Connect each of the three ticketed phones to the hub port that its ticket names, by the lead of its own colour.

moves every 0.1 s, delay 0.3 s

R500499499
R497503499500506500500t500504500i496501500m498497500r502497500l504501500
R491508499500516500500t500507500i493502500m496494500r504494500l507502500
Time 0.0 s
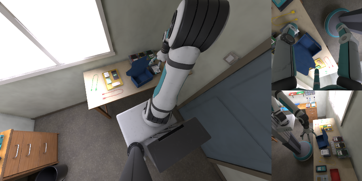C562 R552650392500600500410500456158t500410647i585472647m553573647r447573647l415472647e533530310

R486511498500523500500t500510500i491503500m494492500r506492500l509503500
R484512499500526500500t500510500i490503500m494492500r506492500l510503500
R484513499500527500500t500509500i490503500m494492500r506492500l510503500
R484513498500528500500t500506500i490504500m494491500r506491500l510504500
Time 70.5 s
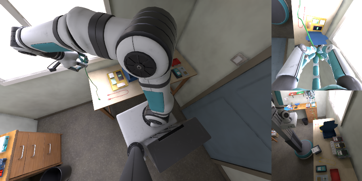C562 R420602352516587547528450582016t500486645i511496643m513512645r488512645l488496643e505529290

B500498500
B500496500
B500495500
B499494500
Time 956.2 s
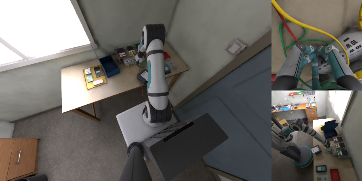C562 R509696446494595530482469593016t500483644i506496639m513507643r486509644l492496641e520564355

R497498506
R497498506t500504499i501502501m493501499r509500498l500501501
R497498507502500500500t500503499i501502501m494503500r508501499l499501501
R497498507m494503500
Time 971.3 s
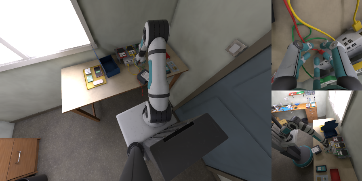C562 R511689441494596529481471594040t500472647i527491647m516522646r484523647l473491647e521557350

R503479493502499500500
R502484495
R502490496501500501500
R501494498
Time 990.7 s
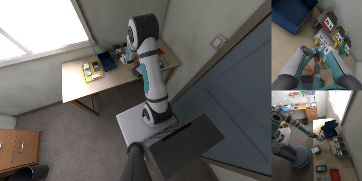C562 R468674440470561573596519523005t500491645i509497645m507509647r494509645l489496646e506552342

R492508516505507525500
R492511515504505524500
R493513513503503521500
R494515512502502517500
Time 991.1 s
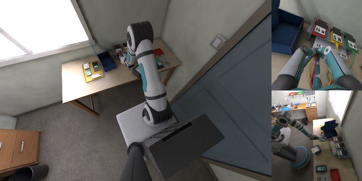C562 R464677448463541583583554511005t500491645i509497645m507509647r494509645l489496646e504563351

R495515512501502512500
R496514512500502508500
R495510512500501506500
R495506512501501505500
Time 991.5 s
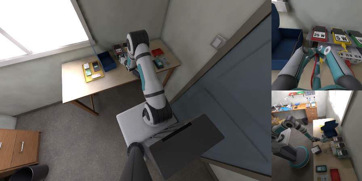C562 R460683454457527586565575509005t500491645i509497645m507509647r494509645l489496646e502576358

R496501512502501503500
R496498510502501502500
R497496508502500502500
R497496506
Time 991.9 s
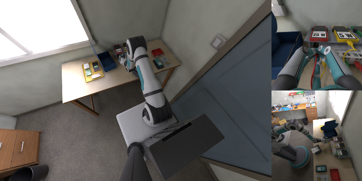C562 R458687460457522587559581509005t500491645i509497645m507509647r494509645l489496646e501583361

R499497505501500501500
hold
hold
R501498499
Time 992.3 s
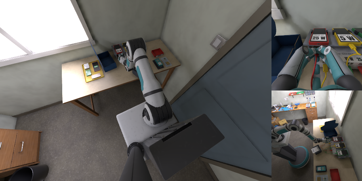C562 R456686463456519588557581510005t500491645i509497645m507509647r494509645l489496646e500584361

hold
hold
R501499501
R501498503
R500498505
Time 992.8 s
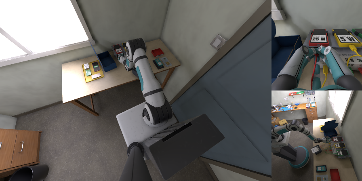C562 R456686464456519588557582511005t500491645i509497645m507509647r494509645l489496646e500585361

R500498506
R500499505
R500499504
R500499503
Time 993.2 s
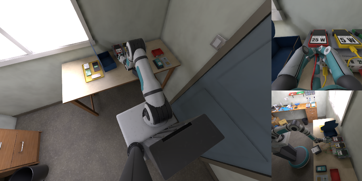C562 R456685466456519588557582511005t500491645i509497645m507509647r494509645l489496646e500586362

R500499502
hold
hold
hold
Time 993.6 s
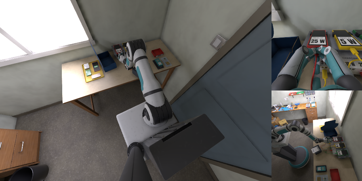C562 R456685468456519588557582511005t500491645i509497645m507509647r494509645l489496646e500586362

R501499500
hold
R501499501
R500498501
R500498501
R500498501
R500498501
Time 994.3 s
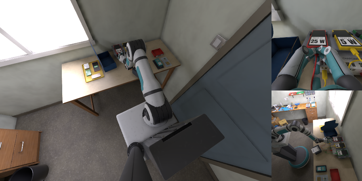C562 R456685468456519588557582510005t500491645i509497645m507509647r494509645l489496646e500587362

R500498501
hold
hold
R500498501
R500498502
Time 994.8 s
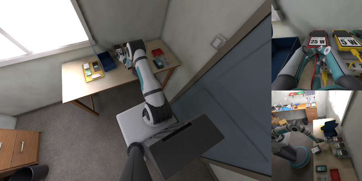C562 R455685469456519588557582510005t500491645i509497645m507509647r494509645l489496646e500587362

hold
R499498503
hold
R499498503
R499498503
R499498504
hold
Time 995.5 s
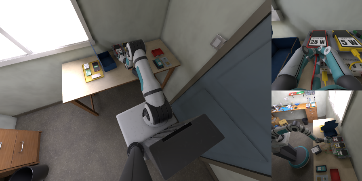C562 R455685470456519588557582510005t500491645i509497645m507509647r494509645l489496646e500587362

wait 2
R499497504
R498497505
R498497506
R498497505
R498496505
R498496506
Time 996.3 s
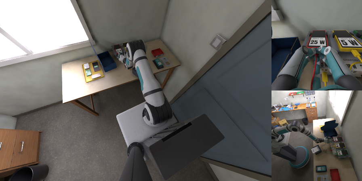C562 R454685470456519588557582510005t500491645i509497645m507509647r494509645l489496646e500588363

hold
R498496507
hold
hold
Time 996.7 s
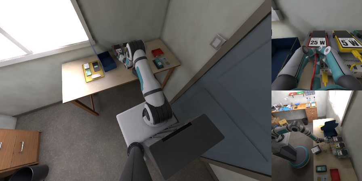C562 R454685471456520588557582510005t500491644i509497645m507509647r494509645l489496646e500588363

R498496506
R498497505
R499497503
R500497502
R500497501
R501498499
R501498499
R501498498
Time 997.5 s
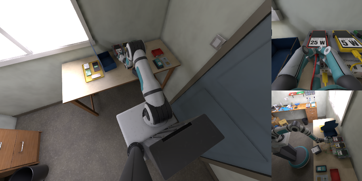C562 R454685470456519588557582510005t500491645i509497645m507509647r494509645l489496646e500588363

hold
R502498497
hold
hold
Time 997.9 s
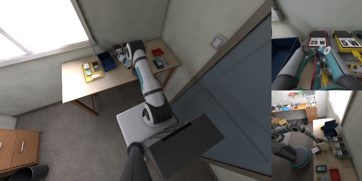C562 R455685470456519588557582510005t500491645i509497645m507509647r494509645l489496646e500588362

R501498498t500531473i460513454m473463451r525465455l543514453
R501498499t500532471i458514451m472462448r526464452l544515450
Rt500532470i458514450m472461447r526464451l544515449
R501499499t500532471i459514451m472462448r526464452l543516450
Rt500523481i467511467m477469464r520471467l534513466
Rt500503495i491503490m492490488r506491490l511505489
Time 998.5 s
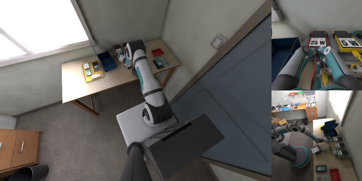C562 R455685470456519588557582510004t500492644i509497645m507509646r494509645l490496646e500588362

Rt500487502i511497501m505507499r494507501l491498500
Rt500485503i514496502m507510501r492510502l488497502
Ri514496503m507511502r491511503l487497502
Rt500494501i507498502m504507502r494508502l492498502
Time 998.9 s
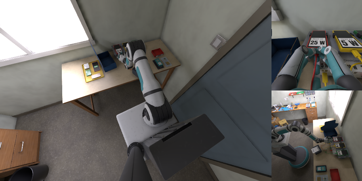C562 R455685470456519588557582511007t500490644i510496644m508510645r494509644l489495645e500588362

Rt500499500m501502500l498500500
hold
hold
Rr500501501l501500500
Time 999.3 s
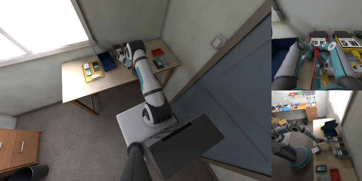C562 R455685470456519588557582511033t500476647i522493647m514520647r485520647l477492646e500588362

R501499499m500499500
Rr500500501
R502498498
R503498496r501499500
R503497495
R503498494t500498500i502499500m501502500r499501500l498499500
R504497493t500495500i505498500m503505500r497505499l495498500
R505497492t500493500i507498500m504506500r495507499l493498500
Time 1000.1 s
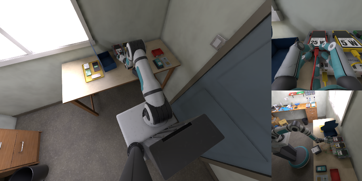C562 R455685469456519588557582511032t500476647i522493647m514519646r486520647l478493646e500587362

R505496491r496505499
R505496491r498502500
R506495492
R507494492
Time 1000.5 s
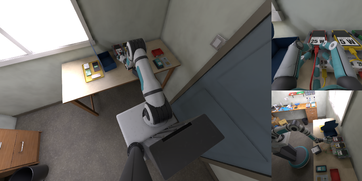C562 R457684466456519588557582511042t500471647i527491647m517523646r483524646l473491646e501584361

R508491493
R510489493
R512488495
R513486497
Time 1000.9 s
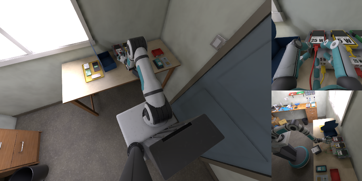C562 R459682463456519588557582511045t500469647i529491647m518525646r482525646l471491646e502581360

R512486498
R510487498
R507493499
hold
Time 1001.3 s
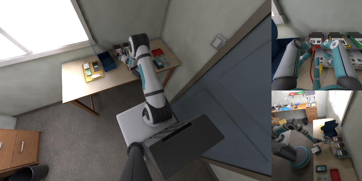C562 R464677461456519588557582511045t500469647i529491647m518525646r482525646l471491646e505575359

R501499499
hold
R502498499t500502500i498500500m499499500r501499500l501500500
R506496500501500498500t500505500i495501500m497496500r503497500l504501500
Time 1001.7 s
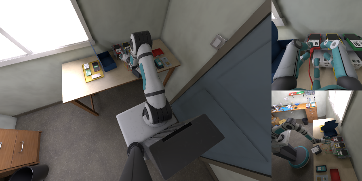C562 R466675461456519588557582511045t500469647i529491647m518525646r482525646l471491646e507574358

R512494501502500496500r503496500
R518491501503500495500t500504498i494502497m497496498r503495498l505502498
R523490502504500493500t500512494i483506491m490486492r510486492l517506492
R528490504505500491500t500501500i498501500m499499500r500499500l501501500
R532491505506500489500t500505499i493502498m496494498r504494498l507502498
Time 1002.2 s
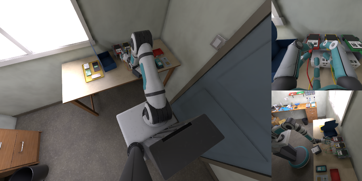C562 R469673461457519588560579512037t500474647i525492647m516522646r484522646l474491646e509572358

R535493506506501488500t500494503i509497504m505507504r495506504l492497504
R536495507506501487500i507498503r497505503
R536499508506500486500t500495502
R537502511506500486500
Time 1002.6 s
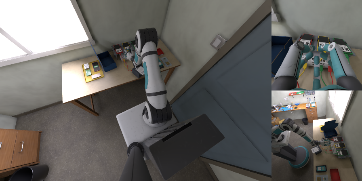C562 R479670463459518590569570517025t500479645i518494644m511516644r488516644l481494644e514569358

R537505515506501485500
R535505518506501485500
R531507520506501486500
R526509520505501488500
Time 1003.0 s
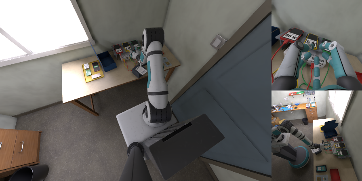C562 R497670468464518592583551523035t500474646i524492647m515521646r485521647l476492646e524571360

R516510518503500492500
R507510515
R501511513501500499500
R499512511
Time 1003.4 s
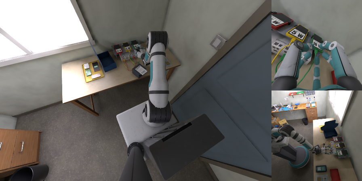C562 R509674477469517593592532525035t500474646i525492647m515521646r485521647l475492646e529578363

R500511509
R500509507
R501507504
R500505502499501501500
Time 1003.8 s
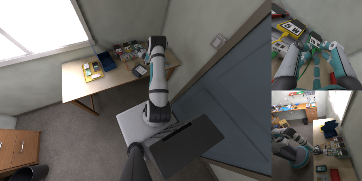C562 R510679482469517593592530526035t500474646i525492647m515521646r485521647l475492646e529585366

R500502501
hold
hold
hold
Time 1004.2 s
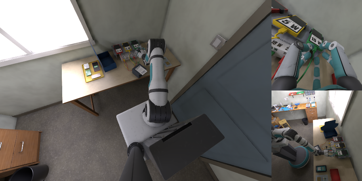C562 R510682484469517593592530525035t500474646i525492647m515521646r485521647l475492646e529588367

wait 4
R500500500
R499501501
R498503503
R498504504
R498504505
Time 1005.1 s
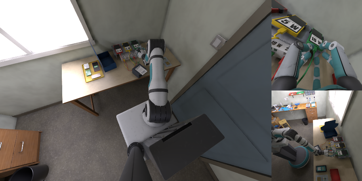C562 R510683485469517594592531525035t500474646i525492647m515521646r485521647l475492646e529589367

R497503506
R497502506
R498502505
R499500504
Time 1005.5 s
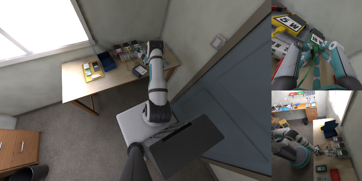C562 R509685487469517594592531525035t500474646i525492647m515521646r485521647l475492646e528592368

R499499502
R499499501
hold
hold
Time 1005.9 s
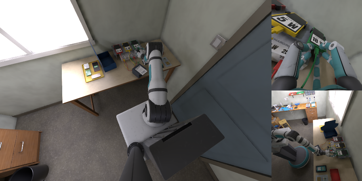C562 R508686490469518594592531525035t500474646i525492647m515521646r485521647l475492646e527594368

hold
Rt500503500i496501500m499498500r502497500l503501500
Rt500505500i495501500m498497500r503496500l504501500
Ri495502500r503495500
Rt500505500i494502499m497497500r503495499l504502500
Rt500505500i495502499m497497500r503495499l504502500
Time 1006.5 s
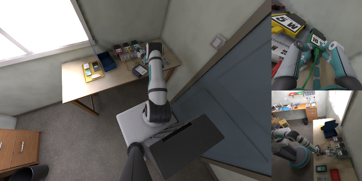C562 R508686490469518594592531525033t500476646i523493647m515520646r486520647l476492646e527595368

Ri495501500m497497500r503496500l504502500
Rt500505500i496501500m498496500r503497500l505501500
Rt500505500i496501500m498496500r503497500l505501500
Rt500505500i495502500m498496500r503496500l505501500
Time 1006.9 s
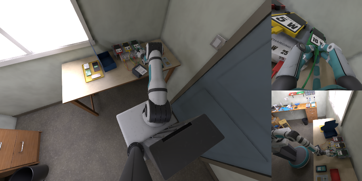C562 R508686490469518594592531525023t500481646i518494646m512517646r489515646l480494647e527595368

Rt500505500i495502500m497496500r500499500l505502500
Rt500499500i495502500m497496500l505502500
Ri494502500m499500500r500501499l501500500
Rt500499499i493502501m500500499l500500499
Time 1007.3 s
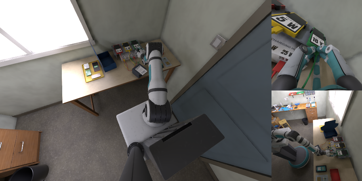C562 R508686490469518594592531525013t500487647i513496647m509513647r491512647l486495647e527595368

Rt500503499i494502500m497496498r503497499l505501498
R500499500t500508497i491503493m494491495r506492495l511504494
Rt500511495i486504488m491487492r509488492l517505491
Rt500509495i487504489m492489493r508490493l515504492
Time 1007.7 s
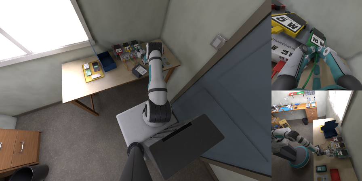C562 R508686490469517594592531525014t500486647i509497649m509513647r490513647l486496648e527595368

Rt500507496i488503492m493490494r507492495l513504493
Rt500507496i488503492m493489493
hold
hold
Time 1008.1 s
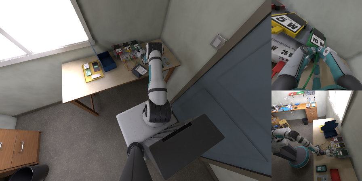C562 R508686490469517594592531525010t500488646i509497647m508511647r492510646l488496647e527595369

Rt500508495m492488492r507492494l513503492
hold
R500499500
Rt500509495l514504492
Rt500510495i486504492m491487491r508491494l515504492
Ri486504491m491486490r509491493l516504491
Rt500511494i485504491m490485490r509490492l517504490
hold
Rt501518488i476507482m485478481r514482484l525507481
Rt501526480i465511469m478469468r521474472l536511468
R500498500t501527479i464511467m477468466r521473471l537511467
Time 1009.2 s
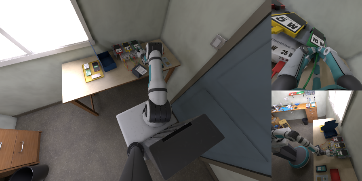C562 R508686490469517594592531525009t500488646i510497647m508511647r493510646l489496647e527595369

R500498500t501527480m478468466
R499499501t501526480l536509468
R499499502t501526480i465510469m478468465r521474473
R499498502
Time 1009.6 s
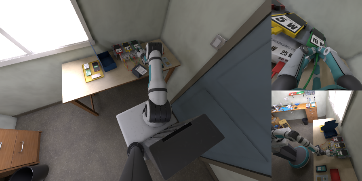C562 R508686491469517594592531525007t500489645i509498647m507510646r494508645l490497646e527595369

R499498503
R498498504t501527480m478467465r521475473
R498498505t501527479
R498498506t501527479
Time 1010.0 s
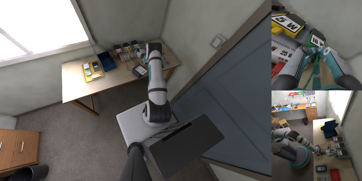C562 R507686491469518594592531525006t500489645i509497647m507510646r494508644l490497646e527595369

Rt501527480i466510470r521475474
R497497506t501527479l536508468
Rt501527479r521476474
Rt502527479m479467465
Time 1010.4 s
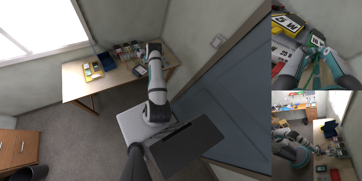C562 R507686492469518593592531524006t500489645i509497647m507510646r494508644l490497646e527595369

Rt502527479
Rt502527479
Rt502527480i466510471l536508469
R497497507t502527479m479467464r521476475
R497497508t502527479
R497497509t500526481i463512465m478469468r520473471l536511468
R496497509
hold
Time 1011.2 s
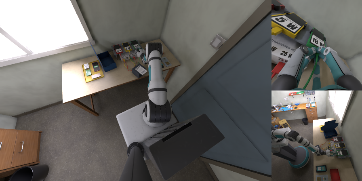C562 R507686492469518594592531524006t500489645i509497647m507510646r494508644l490497646e527595370

R496497509
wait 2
R497497508
R498497507
R498498505
R499498503
R499498502
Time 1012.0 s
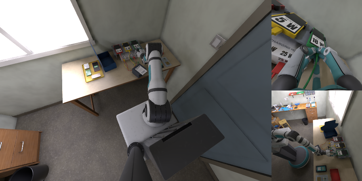C562 R507686492469518593592531524006t500489645i509498646m507510646r493508644l490497646e527595370

R500499500
hold
R501499499
R501499498
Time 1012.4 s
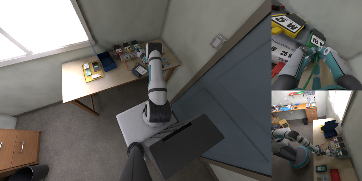C562 R507686491469518594592531524006t500489645i509498647m507510646r493508644l490497646e527595369

hold
hold
Rt500533472i457514450m474463454r525467457l543513453
R500499499t500534469i455514446m473462450r526466453l544513449
